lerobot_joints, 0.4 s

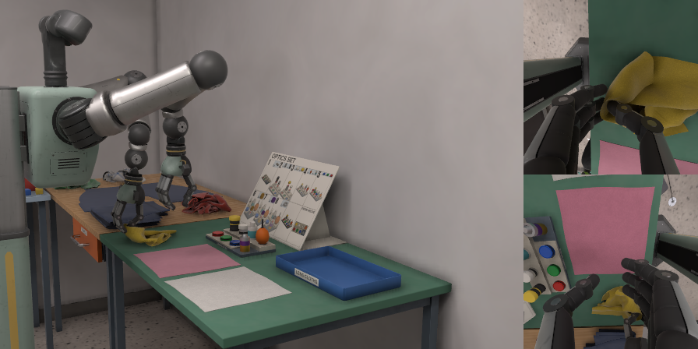R joints 119 34 -111 137 -69 13 10, 367 -133 174, 1 0 -100, -100 -1 -1, 33, tips 0 -26 145, 23 24 147, 0 25 147, -23 24 147. L joints 109 19 -127 136 -53 1 18, 282 103 53, -17 0 -99, 99 -1 -17, 0, tips 0 4 141, 23 -14 147, 0 -13 148, -23 -14 146. Torso joints 718. Base. Camera -323 -1808 566, 50 85 -17, 86 -51 0
{"right_j1.pos": 119.3, "right_j2.pos": 33.9, "right_j3.pos": -111.3, "right_j4.pos": 137.0, "right_j5.pos": -69.5, "right_j6.pos": 12.8, "right_j7.pos": 10.2, "right_grip.pos": 26, "right_thumb_x.pos": 0.0, "right_thumb_y.pos": -25.9, "right_thumb_z.pos": 145.1, "right_index_x.pos": 23.0, "right_index_y.pos": 24.1, "right_index_z.pos": 146.9, "right_middle_x.pos": 0.0, "right_middle_y.pos": 24.9, "right_middle_z.pos": 147.0, "right_ring_x.pos": -23.0, "right_ring_y.pos": 24.2, "right_ring_z.pos": 146.7, "left_j1.pos": 108.7, "left_j2.pos": 19.0, "left_j3.pos": -127.5, "left_j4.pos": 135.9, "left_j5.pos": -52.6, "left_j6.pos": 0.8, "left_j7.pos": 17.8, "left_grip.pos": 0, "left_thumb_x.pos": 0.0, "left_thumb_y.pos": 3.6, "left_thumb_z.pos": 141.5, "left_index_x.pos": 23.0, "left_index_y.pos": -14.2, "left_index_z.pos": 146.6, "left_middle_x.pos": 0.0, "left_middle_y.pos": -12.8, "left_middle_z.pos": 148.5, "left_ring_x.pos": -23.0, "left_ring_y.pos": -14.0, "left_ring_z.pos": 146.4, "t1.pos": 717.7, "forward.pos": 0.0, "left.pos": 0.0, "turn_left.pos": 0.0}

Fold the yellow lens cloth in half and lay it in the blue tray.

{"right_j1.pos": 119.3, "right_j2.pos": 34.0, "right_j3.pos": -111.3, "right_j4.pos": 137.0, "right_j5.pos": -69.5, "right_j6.pos": 12.9, "right_j7.pos": 10.2, "right_grip.pos": 27, "right_thumb_x.pos": 0.0, "right_thumb_y.pos": -26.0, "right_thumb_z.pos": 145.0, "right_index_x.pos": 23.0, "right_index_y.pos": 23.4, "right_index_z.pos": 146.8, "right_middle_x.pos": 0.0, "right_middle_y.pos": 25.6, "right_middle_z.pos": 147.0, "right_ring_x.pos": -23.0, "right_ring_y.pos": 23.6, "right_ring_z.pos": 146.6, "left_j1.pos": 107.3, "left_j2.pos": 18.6, "left_j3.pos": -128.2, "left_j4.pos": 135.1, "left_j5.pos": -52.4, "left_j6.pos": -0.5, "left_j7.pos": 17.2, "left_grip.pos": 29, "left_thumb_x.pos": 0.0, "left_thumb_y.pos": 29.4, "left_thumb_z.pos": 145.0, "left_index_x.pos": 23.0, "left_index_y.pos": -24.8, "left_index_z.pos": 146.6, "left_middle_x.pos": 0.0, "left_middle_y.pos": -25.2, "left_middle_z.pos": 146.4, "left_ring_x.pos": -23.0, "left_ring_y.pos": -24.7, "left_ring_z.pos": 146.4, "t1.pos": 717.8, "forward.pos": 0.0, "left.pos": 0.0, "turn_left.pos": 0.0}
